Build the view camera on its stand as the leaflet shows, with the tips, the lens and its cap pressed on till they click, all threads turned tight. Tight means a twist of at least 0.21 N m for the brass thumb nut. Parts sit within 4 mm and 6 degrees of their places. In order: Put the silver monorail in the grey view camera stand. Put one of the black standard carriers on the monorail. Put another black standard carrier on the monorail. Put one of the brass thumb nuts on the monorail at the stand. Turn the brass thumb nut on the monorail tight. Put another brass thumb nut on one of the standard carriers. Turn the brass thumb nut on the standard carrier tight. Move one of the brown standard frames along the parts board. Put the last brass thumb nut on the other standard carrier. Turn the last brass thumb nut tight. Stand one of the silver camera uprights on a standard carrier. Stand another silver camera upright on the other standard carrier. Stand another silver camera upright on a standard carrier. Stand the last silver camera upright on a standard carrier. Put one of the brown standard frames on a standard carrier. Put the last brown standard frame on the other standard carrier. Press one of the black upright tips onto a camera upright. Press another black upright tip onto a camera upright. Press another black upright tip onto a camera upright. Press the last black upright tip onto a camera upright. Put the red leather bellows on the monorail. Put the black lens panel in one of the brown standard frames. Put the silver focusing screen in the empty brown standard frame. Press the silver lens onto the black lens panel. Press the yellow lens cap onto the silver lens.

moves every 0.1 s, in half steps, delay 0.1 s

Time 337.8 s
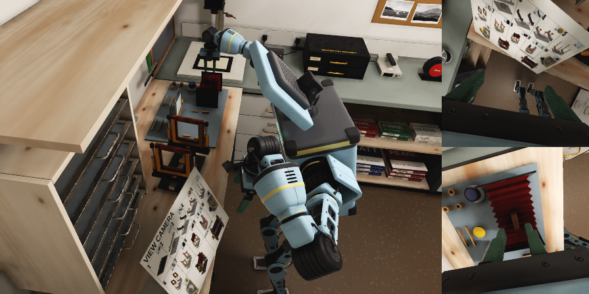C542 R490743675500600499599500487036e555696634 L520705418474596499495500600110e566682355

hold
R498500500
hold
R500502500
R500516500
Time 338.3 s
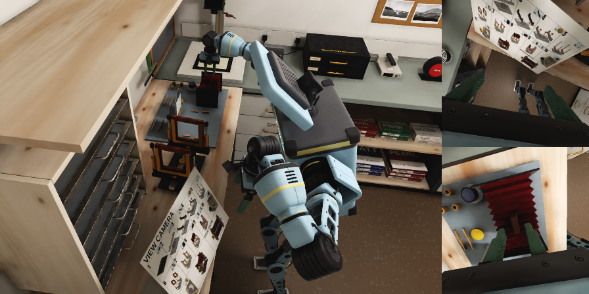C542 R490745675499600499599501487036e555696634 L520705418474596499495500600110e566682355

R500532500
R500538500
R500534500
R500528500
